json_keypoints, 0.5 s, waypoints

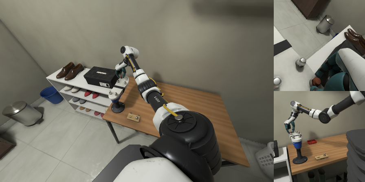R 583 -437 210, 0 0 -100, 71 70 0, 10, tips 15 29 124, 15 65 125, 7 44 67, -10 41 59, -22 41 53. Base. Head -47 45. Camera 56 -65 687, 47 -51 -72, -73 -68 1
{"arm": {"points": [582.7, -437.1, 329.6, 572.1, -448.0, 209.6, 593.6, -426.8, 209.6], "thumb": [15.1, 29.5, 123.7], "index": [15.5, 64.8, 125.2], "middle": [6.9, 44.2, 66.7], "ring": [-9.9, 40.9, 58.7], "little": [-21.8, 40.6, 53.2]}, "base": [0.0, 0.0, 0.000], "head": [-0.819, 0.787]}

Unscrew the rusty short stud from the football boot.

{"arm": {"points": [582.8, -438.1, 329.6, 566.3, -436.9, 209.7, 597.9, -439.2, 209.5], "thumb": [15.1, 27.3, 124.7], "index": [15.5, 65.8, 125.2], "middle": [5.9, 42.1, 72.2], "ring": [-9.8, 39.2, 62.7], "little": [-21.1, 38.9, 57.4]}, "base": [0.2, -0.1, 0.001], "head": [-0.817, 0.787]}
